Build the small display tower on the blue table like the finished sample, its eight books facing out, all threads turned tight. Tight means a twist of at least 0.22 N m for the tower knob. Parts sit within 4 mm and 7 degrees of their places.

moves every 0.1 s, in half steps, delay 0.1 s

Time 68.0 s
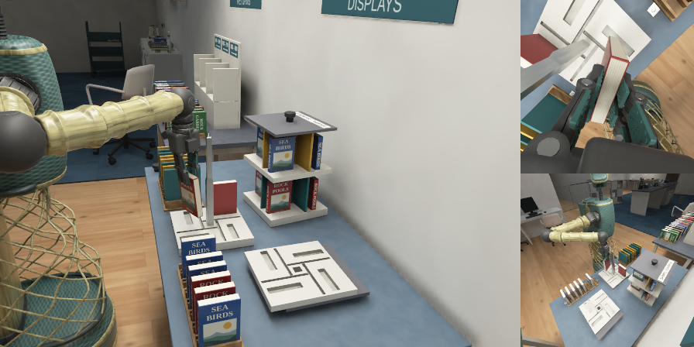C523 R445622537506600500421505439020e385557430

R476538585502546499500e570434566
R482540555502530499500e548468547
R492540523502512499500e525494524
R497526505502504499500e510506508
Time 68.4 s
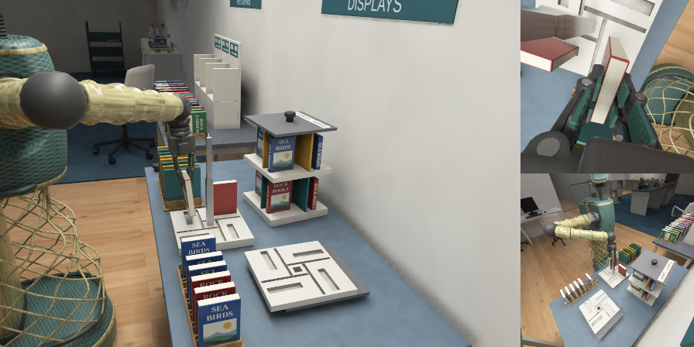C523 R440631554507600498405507468020e399543443

Re502504501
hold
hold
R500498500
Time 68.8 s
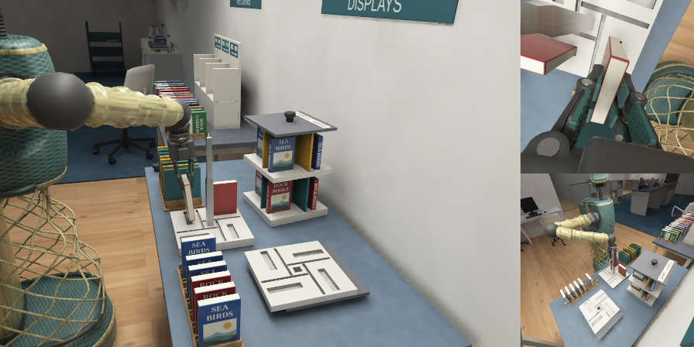C523 R440635554508600499405507470020e400544444

hold
hold
hold
hold
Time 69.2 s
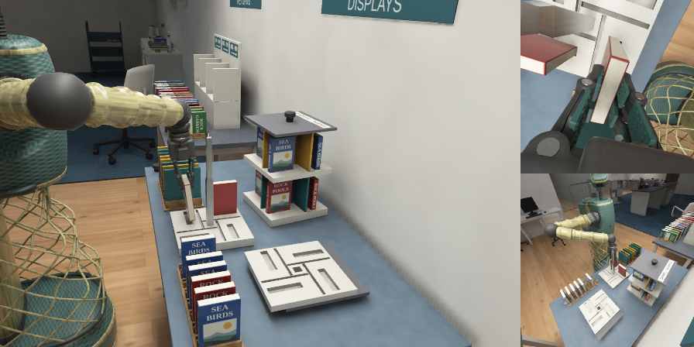C523 R440635554508600499405507470020e400544444

hold
R500500500
R499500498
R499500498
hold
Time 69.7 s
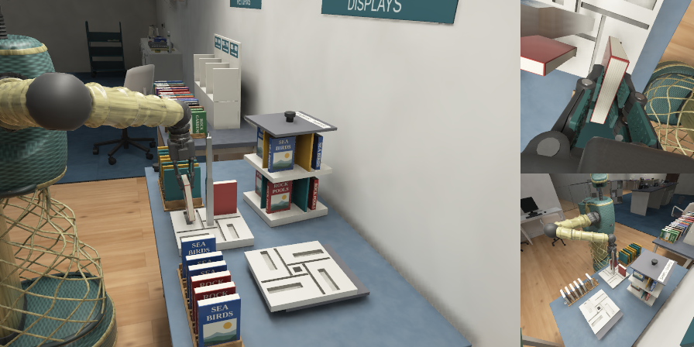C523 R440635554508600499405507470020e400544444

hold
hold
R499502502
R497506505499500502500
R495508505
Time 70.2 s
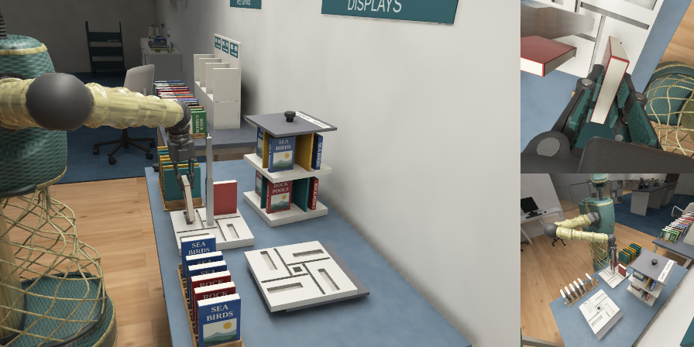C523 R440636554507600499405507470020e400544444

R495508505499498502500
R495508505
R495506505
R493504504
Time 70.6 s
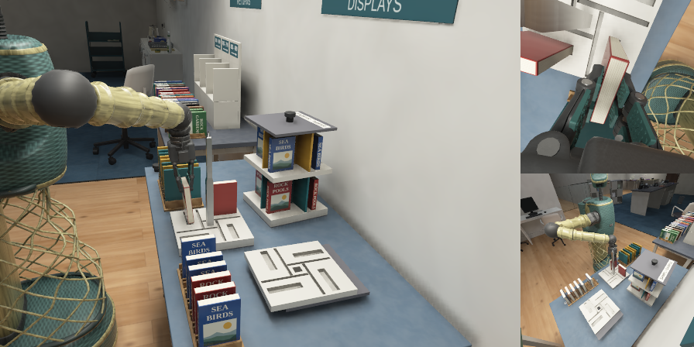C523 R439638555506600498405505469020e402543446

R491502505
R495502504499500504500
R502502501500500508500
R508502500500500508500
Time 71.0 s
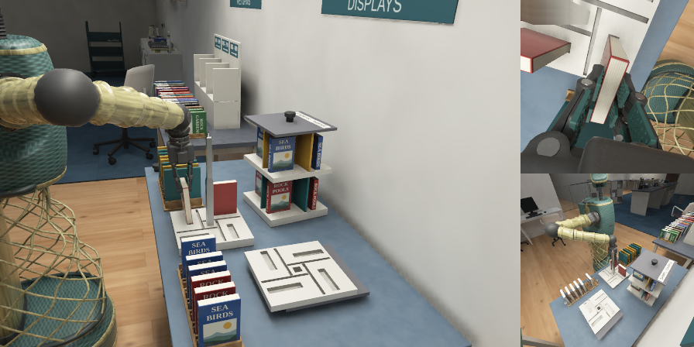C523 R438639556504600498405503469020e403543447

R508502498502500508500
R508502500502500508500
R508504500
R504506499
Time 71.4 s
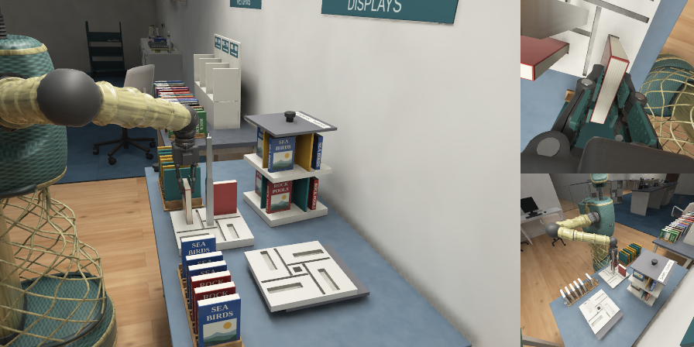C523 R440640555498600499405498469020e404543448

R500508500
R500508500
hold
R500502500500500500510
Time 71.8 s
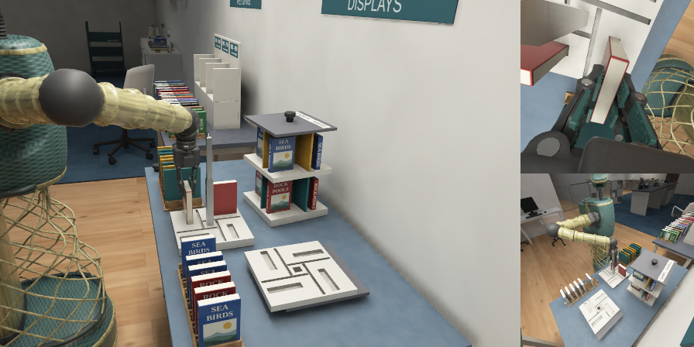C523 R441641555498600499405498469020e404543448

hold
R500500500500500500500
hold
hold
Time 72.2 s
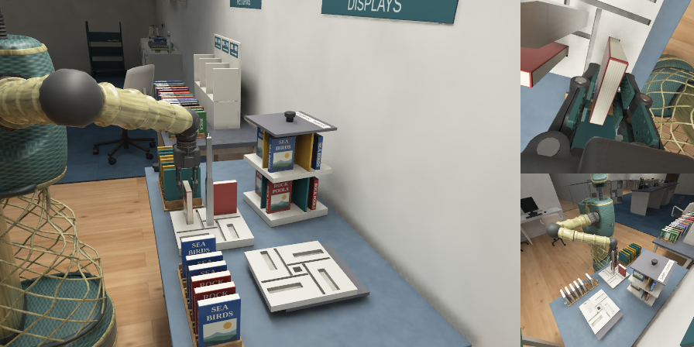C523 R441642555498600499405497469030e404543448

hold
hold
hold
hold
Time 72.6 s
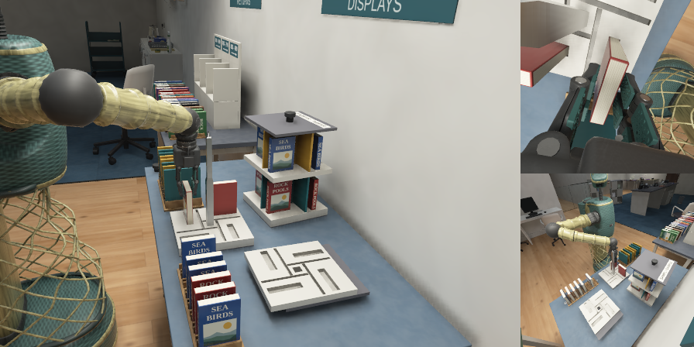C523 R441642555498600499405497469030e404543448

hold
hold
hold
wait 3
R498478501
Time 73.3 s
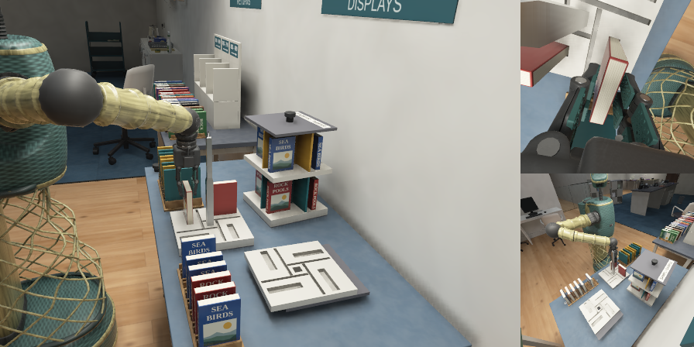C523 R441642555498600499405497469030e404543448

R499452498
R497428490500496500500e475502478
R497422474500490500497
R496446441500478500500
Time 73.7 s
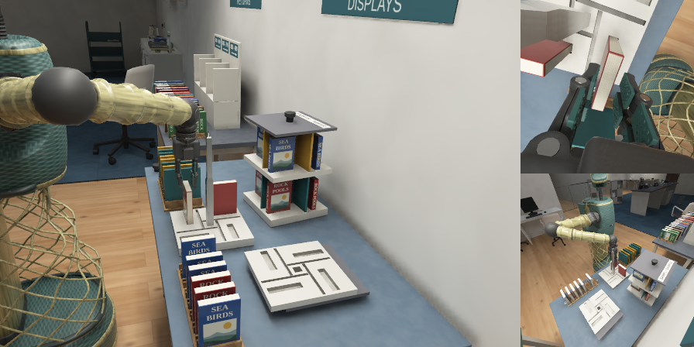C523 R441632554498600499405498468030e401542445

R499476413500466500500
R508496392500458500500
R520504383498454499500
R528508382498454499500
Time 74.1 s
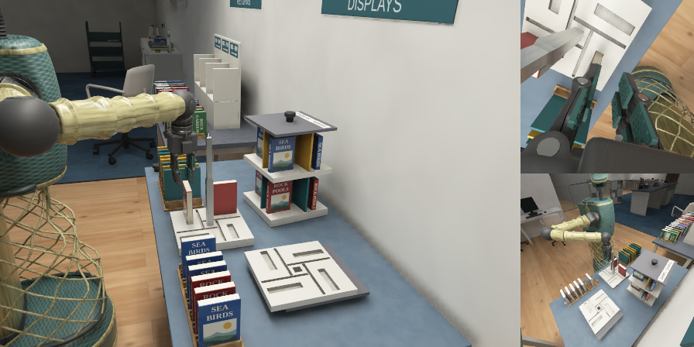C523 R441625537498600500415498447027e386556431

R534506383498454499500
R539506384498454499500
R540506383498454499500
R539508384498454501500
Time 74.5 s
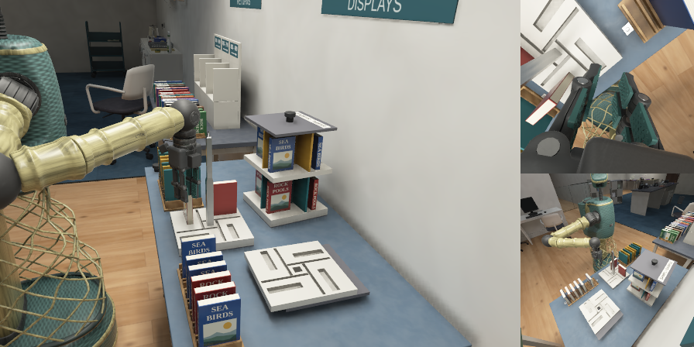C523 R448626511499600500438499421027e369579422

R539506384498454501500
R540506383498452499500
R540506383496452499500
R540506383496454499500
